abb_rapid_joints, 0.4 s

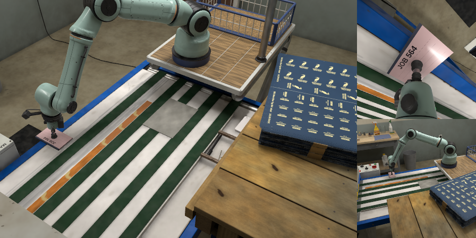R joints 25 64 11 86 -25 25 -138, 865 -329 3, 12 -6 -99, -64 -77 -3, 0. Camera 1451 590 995, -64 -38 -67, -53 85 2
MoveAbsJ [25.4,63.6,11.0,86.2,-25.5,24.8,-138.4], vmax, fine, tool0;
g_MoveTo 0.0;

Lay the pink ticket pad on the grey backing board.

MoveAbsJ [24.7,59.4,9.7,90.7,-25.2,21.4,-137.5], vmax, fine, tool0;
